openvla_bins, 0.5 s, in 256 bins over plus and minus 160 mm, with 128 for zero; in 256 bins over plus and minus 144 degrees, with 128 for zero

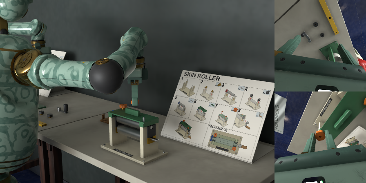R -8 32 1276, 1 97 24, -1 -24 97, 28. L -474 -97 1793, 2 97 22, -100 2 1, 110. Base. Camera 547, -1 -97 -23

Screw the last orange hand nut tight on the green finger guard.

145 131 129 128 128 128 43 128 128 128 128 128 128 255 128 128 128
